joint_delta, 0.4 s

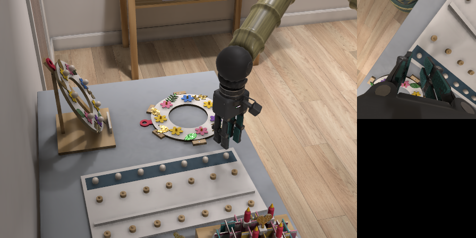R joints 131 50 49 126 106 71 -70, 589 -215 77, 0 -1 -100, 72 69 -1, 31. Torso joints 500. Camera 616 842 961, 8 -78 -62, -99 -11 1

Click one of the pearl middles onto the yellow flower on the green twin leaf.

R479493493504479478498500
